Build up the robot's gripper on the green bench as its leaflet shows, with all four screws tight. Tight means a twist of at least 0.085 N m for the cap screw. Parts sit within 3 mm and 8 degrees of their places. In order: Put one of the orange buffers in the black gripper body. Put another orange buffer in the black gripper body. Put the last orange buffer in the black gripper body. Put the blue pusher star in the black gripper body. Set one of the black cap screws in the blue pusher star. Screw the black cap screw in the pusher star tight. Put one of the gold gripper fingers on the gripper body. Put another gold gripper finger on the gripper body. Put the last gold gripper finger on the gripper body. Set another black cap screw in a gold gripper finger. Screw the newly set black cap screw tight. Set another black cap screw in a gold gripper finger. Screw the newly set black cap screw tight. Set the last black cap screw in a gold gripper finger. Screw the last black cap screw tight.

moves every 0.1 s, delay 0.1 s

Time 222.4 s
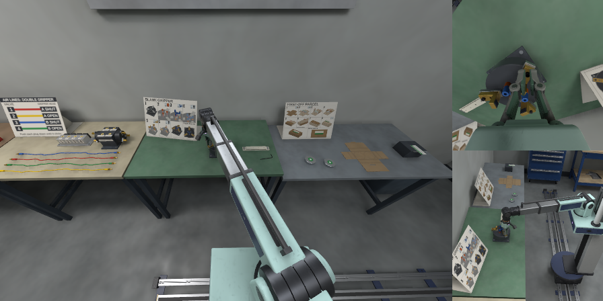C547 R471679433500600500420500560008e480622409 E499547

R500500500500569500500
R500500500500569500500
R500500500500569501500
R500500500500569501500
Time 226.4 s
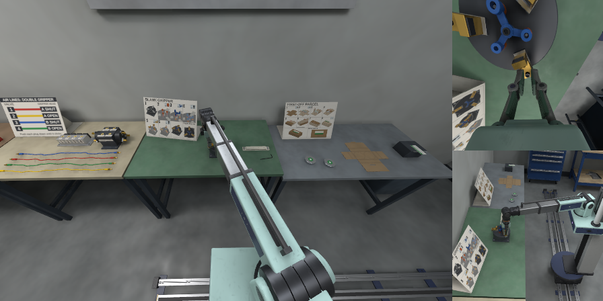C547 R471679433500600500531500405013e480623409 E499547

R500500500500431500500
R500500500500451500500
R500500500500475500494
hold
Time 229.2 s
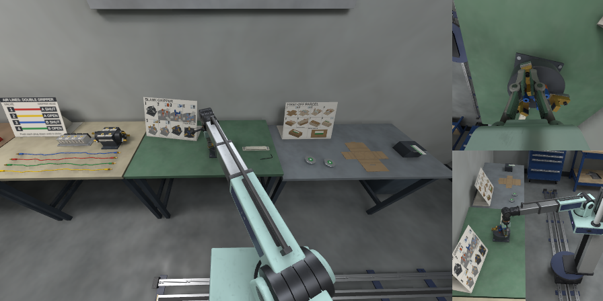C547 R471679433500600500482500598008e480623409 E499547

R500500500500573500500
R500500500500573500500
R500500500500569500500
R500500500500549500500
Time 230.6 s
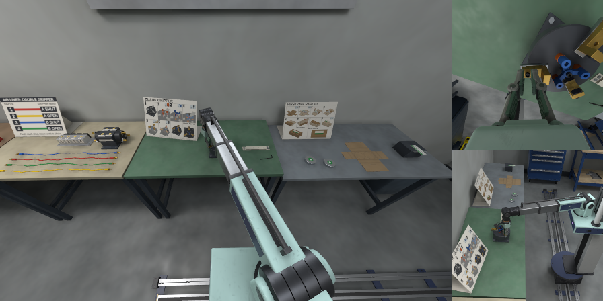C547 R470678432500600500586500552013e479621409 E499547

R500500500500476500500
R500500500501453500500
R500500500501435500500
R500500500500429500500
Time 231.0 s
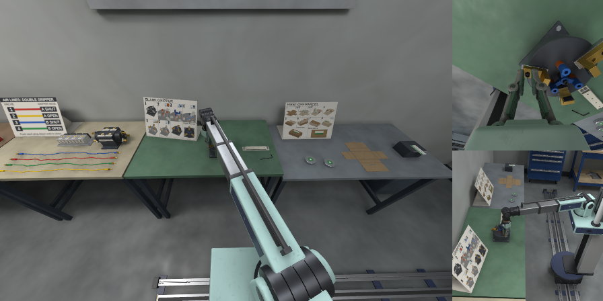C547 R471679433500600500563500578013e480623409 E499547

R500500500500427500500
R500500500500427500500
R500500500500427500500
R500500500500427500500
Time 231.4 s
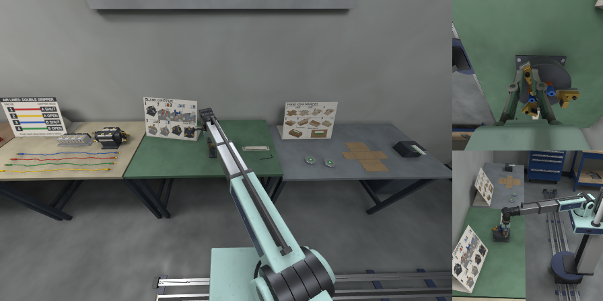C547 R470678432500600500482500598013e479621409 E499547

R500500500500427500500
R500500500500427500500
R500500500500427500500
R500500500500427500500
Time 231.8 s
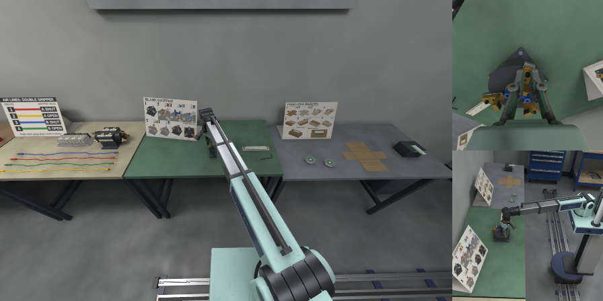C547 R471679432500600500413500548013e481623409 E499547

R500500500500427500500
R500500500500427500500
R500500500500427500500
R500500500501428500500
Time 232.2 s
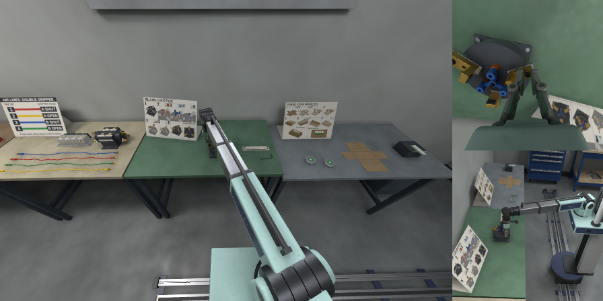C547 R471679433500600500407500464013e481623409 E499547

R500500500501428500500
R500500500501427500500
R500500500500427499500
R500500500500427499500
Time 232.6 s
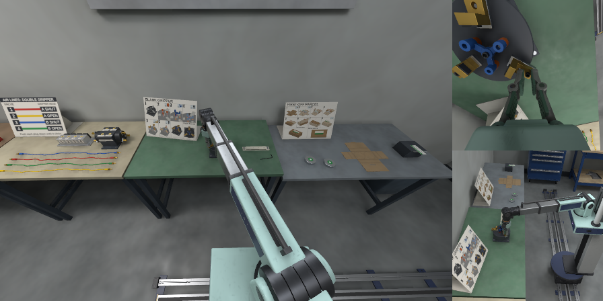C547 R471679433499600500467500406013e481623409 E499547

R500500500500427500500
R500500500500427500500
R500500500500427500500
R500500500500431500500
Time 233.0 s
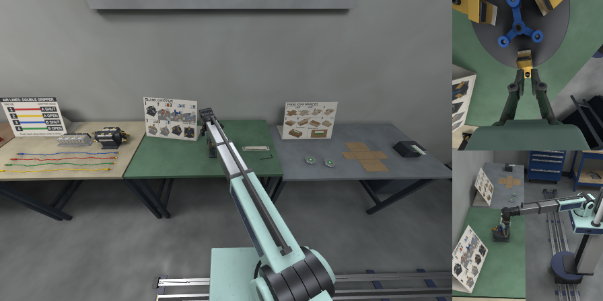C547 R471679433500600500560500420013e480623409 E499547

R500500500500451500500
R500500500500475500487
hold
hold
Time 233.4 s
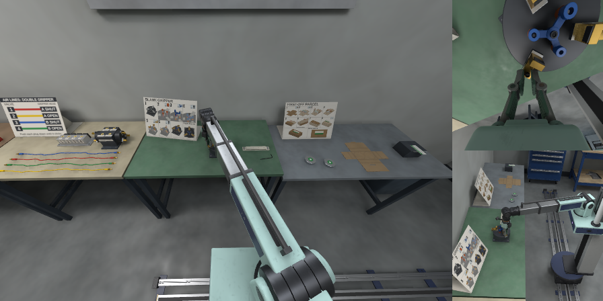C547 R471679433500600500588500453013e480623409 E499547

hold
hold
hold
R500500500500504500500
R500500500500524500500
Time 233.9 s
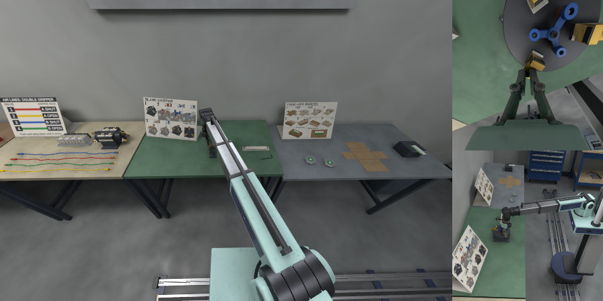C547 R471679433500600500588500453008e480623409 E499547

R500500500500547500500
R500500500500565500500
R500500500500571500500
R500500500500573500500
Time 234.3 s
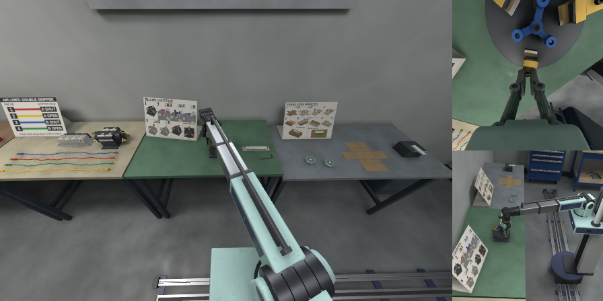C547 R471679433500600500551500414008e480623409 E499547

R500500500500573500500
R500500500500573500500
R500500500500573500500
R500500500500573500500
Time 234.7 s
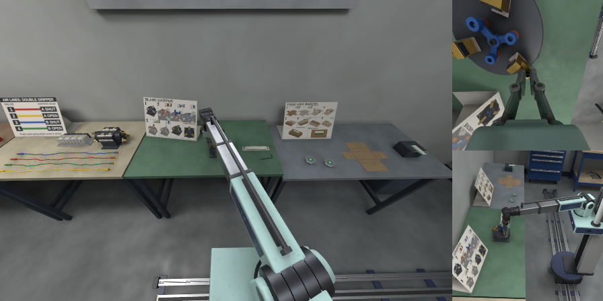C547 R471679433500600500477500403008e480623409 E499547

R500500500500573500500
R500500500500573500500
R500500500500573500500
R500500500500573500500
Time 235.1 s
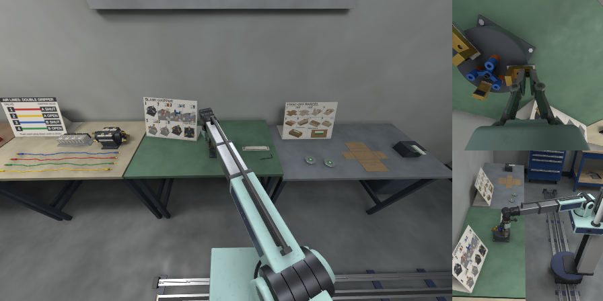C547 R471679433500600500406500465008e480623409 E499547

R500500500500573500500
R500500500500573500500
R500500500500573500500
R500500500500573500500
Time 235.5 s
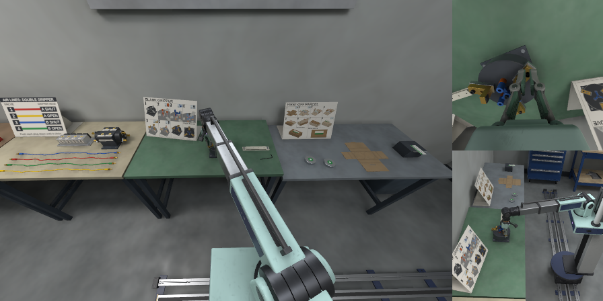C547 R471679433500600500408500540008e480623409 E499547

R500500500500573500500
R500500500500573500500
R500500500500573500500
R500500500501573500500
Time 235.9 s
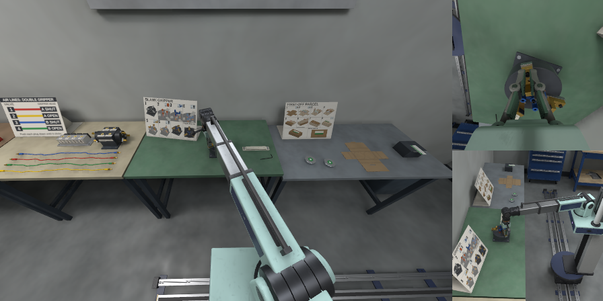C547 R471679433500600500472500596008e480623410 E499547

R500500500501573500500
R500500500500573500500
R500500500500569500500
R500500500500548500500
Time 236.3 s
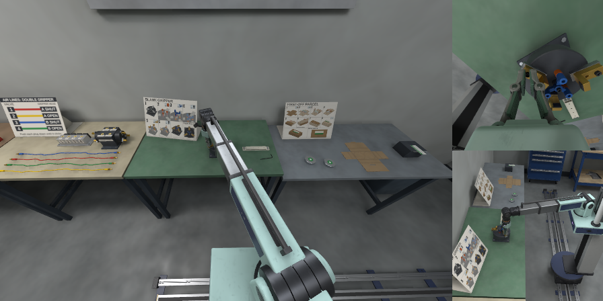C547 R471679433500600500564500577008e480623409 E499547

R500500500500525500500
hold
hold
hold
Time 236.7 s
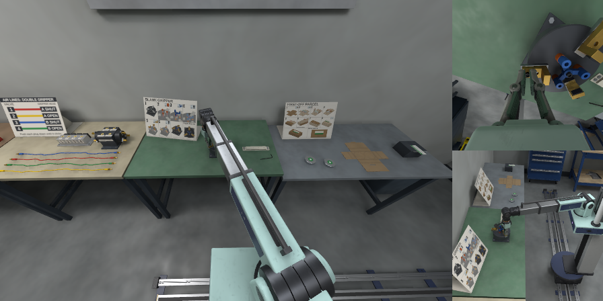C547 R471679433500600500585500553008e480623409 E499547

R500500500500500500510
R500500500500500500505
hold
hold
R500500500500496500500
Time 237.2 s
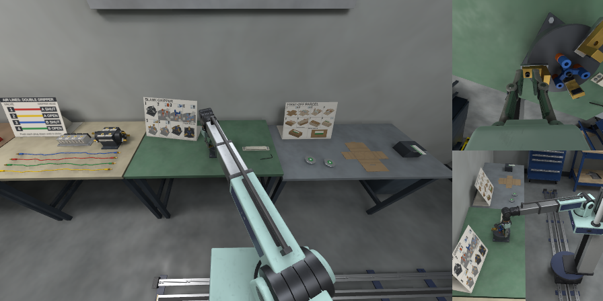C547 R471679433500600500585500552013e480623409 E499547

R500500500500476500500
R500500500500452500500
R500500500500435500500
R500500500500429500500
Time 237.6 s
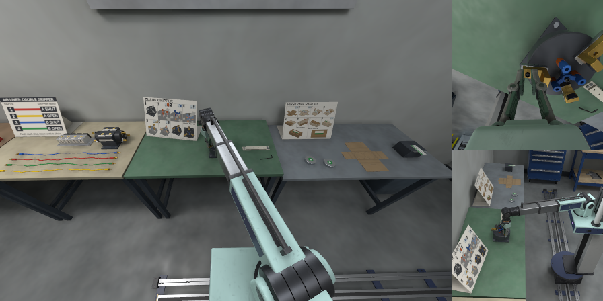C547 R471679433500600500570500571013e480623409 E499547

R500500500500428500500
R500500500500427500500
R500500500500427500500
R500500500500427500500
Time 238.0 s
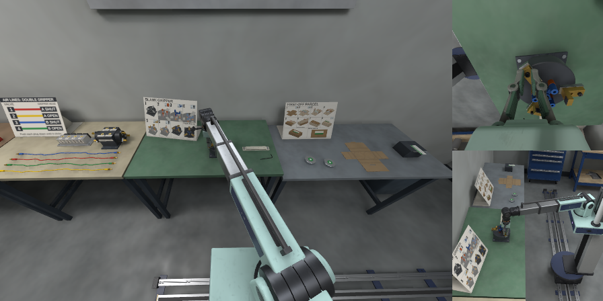C547 R471679433500600500493500600013e480623409 E499547

R500500500500427500500
R500500500500427500500
R500500500500427500500
R500500500500427500500
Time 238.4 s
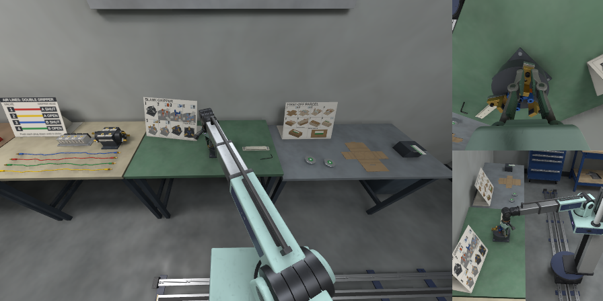C547 R471679432500600500413500549013e480623409 E499547

R500500500500427500500
R500500500500427500500
R500500500500427500500
R500500500500427500500
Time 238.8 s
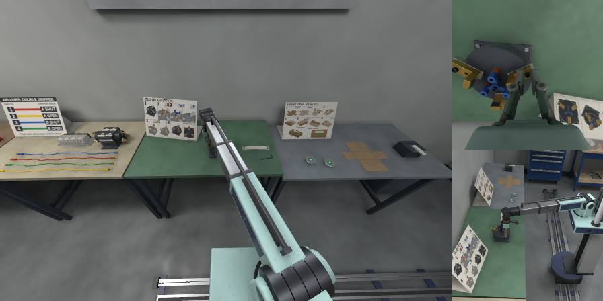C547 R471679432500600500406500465013e481623409 E499547

R500500500500427500500
R500500500500427500500
R500500500500427500500
R500500500501427500500
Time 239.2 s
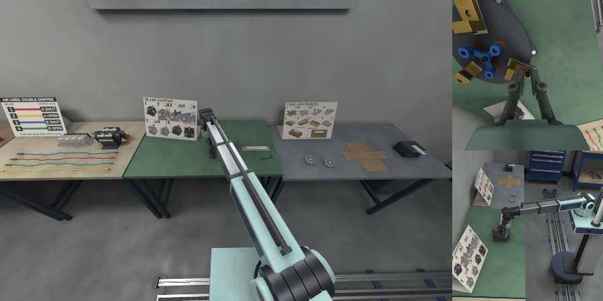C547 R471679432500600500457500410013e481623409 E499547

R500500500501427500500
R500500500501427500500
R500500500500428499500
R500500500500432499500
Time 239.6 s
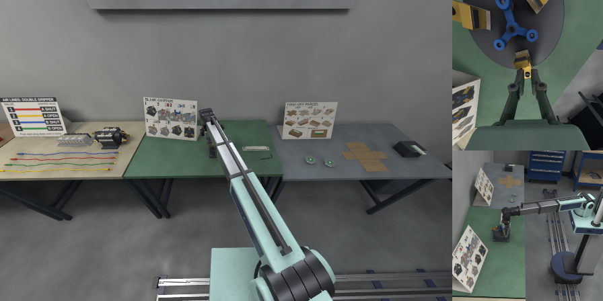C547 R471679432500600500542500409013e481623409 E499547

R500500500500452500500
R500500500500474500487
hold
hold
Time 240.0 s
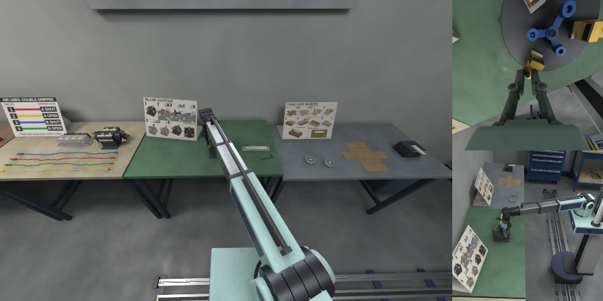C547 R471679433500600500587500451013e480623409 E499547

hold
hold
hold
R500500500500504500500
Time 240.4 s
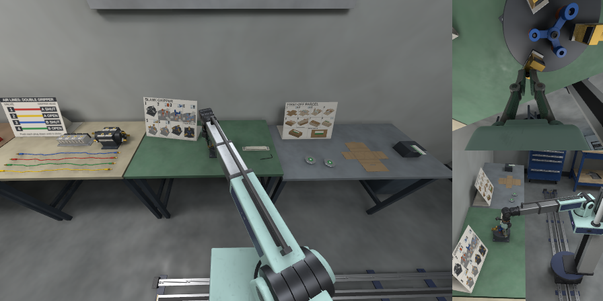C547 R471679433500600500588500453008e480623409 E499547

R500500500500524500500
R500500500500548500500
R500500500500565500500
R500500500500571501500
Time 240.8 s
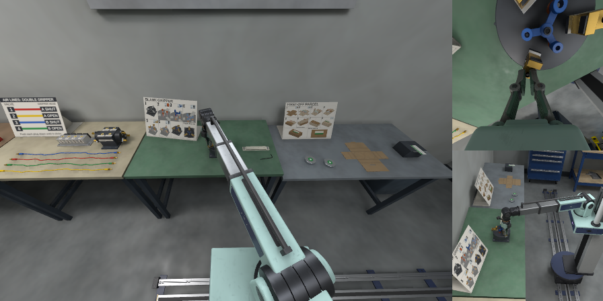C547 R471679433500600500575500433008e480623409 E499547

R500500500500572501500
R500500500500573500500
R500500500500573500500
R500500500500573500500
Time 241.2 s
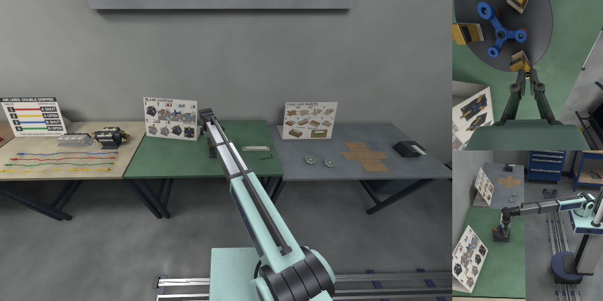C547 R471679432500600500488500401008e480623409 E499547

R500500500500573500500
R500500500500573500500
R500500500500573500500
R500500500500573500500
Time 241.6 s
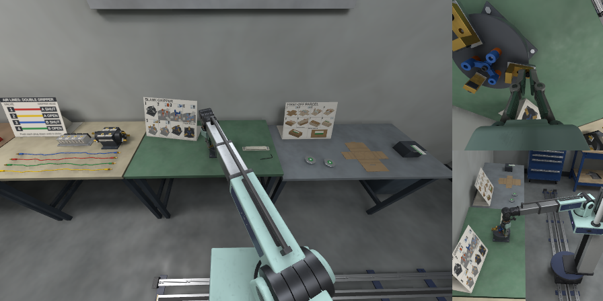C547 R471680432500600500416500446008e480623409 E499547

R500500500500573500500
R500500500500573501500
R500500500500573501500
R500500500500569500500
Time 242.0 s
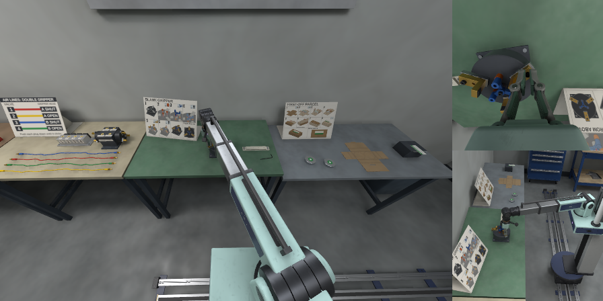C547 R471680432500600500404500530008e480623409 E499547

R500500500500549500500
hold
hold
hold
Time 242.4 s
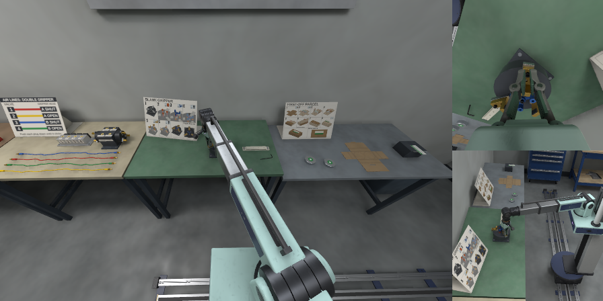C547 R471680433500600500432500574008e480623409 E499547

R500500500500501500500
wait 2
R500500500500500500510
R500500500500500500505
hold
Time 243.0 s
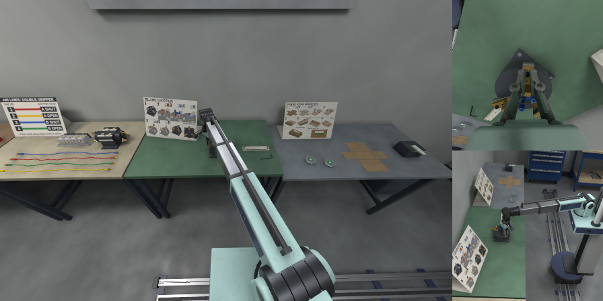C547 R471680432500600500433500574008e480623409 E499547

hold
hold
hold
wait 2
R500493500
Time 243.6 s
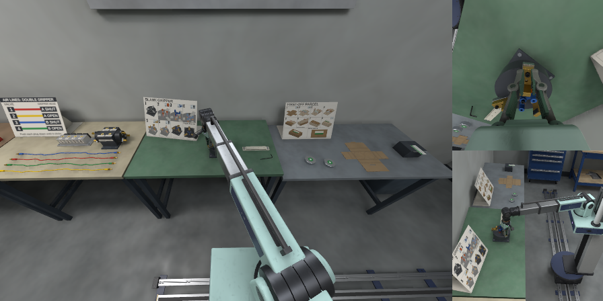C547 R471680433500600500433500574013e480623409 E499547

R500485500
R501474500
R502467500500497500540
R506457501500482500540
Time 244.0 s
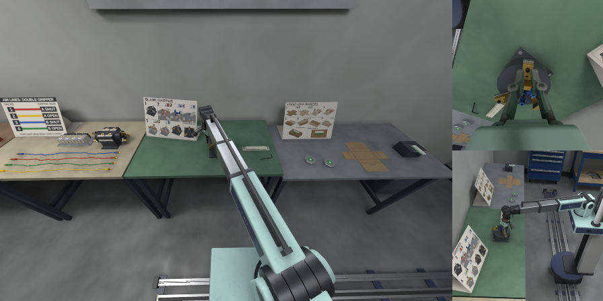C547 R471672433500600500433500574013e481617409 E499547

R510451502500465500540
R514450503500452500540
R517454503500448500540
R516461503500456500540
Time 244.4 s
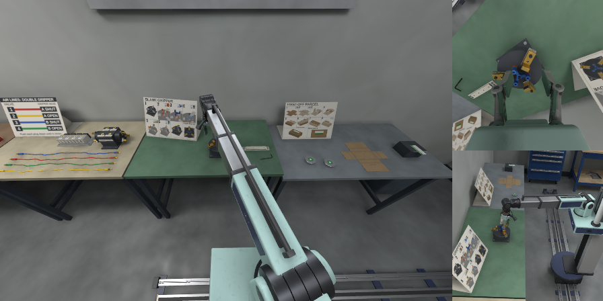C547 R475655433500600500406500534067e484602410 E499547

R514469502500468500500
R509481501500482500500
hold
R501498500
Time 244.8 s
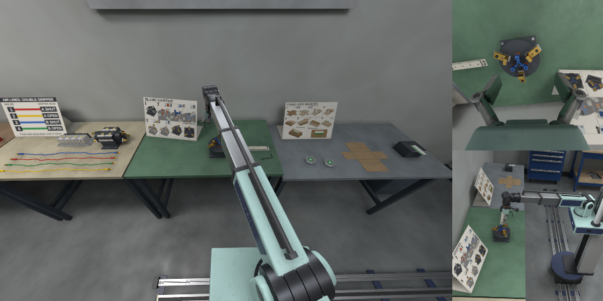C547 R479647434499600500400499506096e488595411 E499547

hold
hold
hold
hold
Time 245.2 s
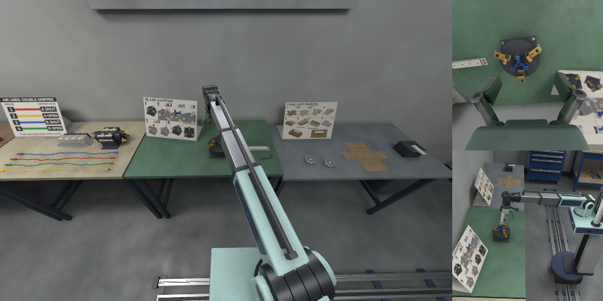C547 R479647434499600500400499505096e488595411 E499547

hold
hold
hold
hold
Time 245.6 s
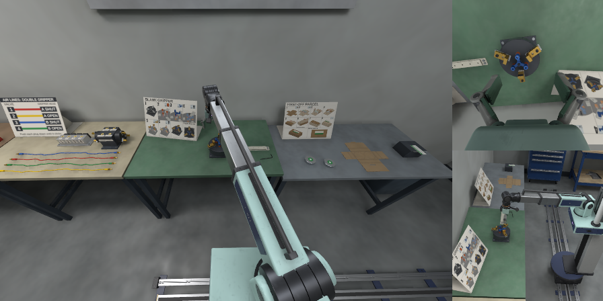C547 R479647434499600500400499506096e488595411 E499547

done
